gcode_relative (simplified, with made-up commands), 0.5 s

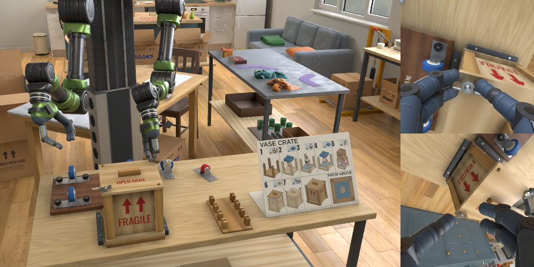R 507 -459 365, 31 38 -87, -38 89 26, 30, tips 0 -24 145, 12 23 146, -12 23 147. L 551 -153 244, 0 0 -100, 98 -17 0, 21, tips 0 19 146, 12 -18 147, -12 -18 147. Base. Camera 1796 -828 952, -74 54 -40, 58 82 2

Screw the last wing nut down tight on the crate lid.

T1 G91 G1 X0.0 Y0.0 Z0.0 A0.0 B0.0 C0.0 S30.3
T2 G91 G1 X0.0 Y0.0 Z0.0 A0.0 B0.0 C0.0 S33.1
T2 M100 (thumb) 0.0 6.8 0.0
T2 M100 (index) 0.0 -5.4 0.2
T2 M100 (middle) 0.0 -7.5 0.5
